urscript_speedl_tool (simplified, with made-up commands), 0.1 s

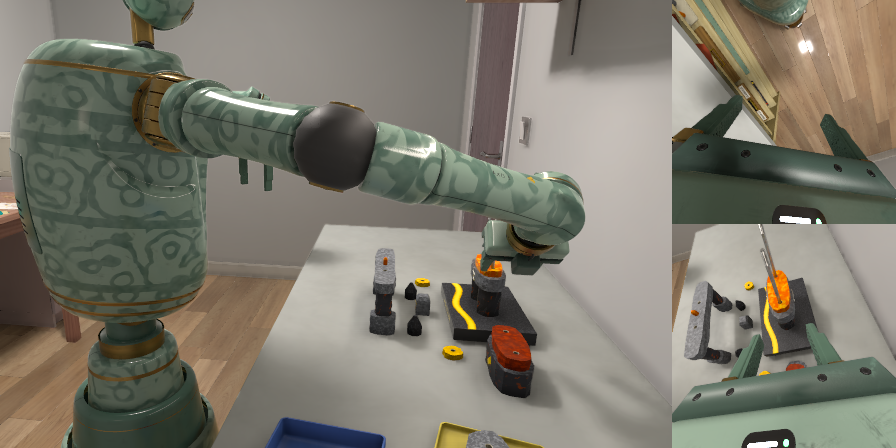R 290 266 739, 9 64 76, 99 0 -11, 60. L -215 238 1283, 0 100 0, -67 0 75, 110. Base. Camera 422, 1 26 96, 100 -2 0

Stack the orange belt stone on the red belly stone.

right: speedl(in_tool([0.237, 0.000, 0.061, 0.00, 0.00, 0.00]), a=5)
right: rq_move(115)
left: speedl(in_tool([0.000, 0.000, 0.000, 0.00, 0.00, 0.00]), a=5)
left: rq_move(0)
set_base([0.000, 0.000, 0.00])
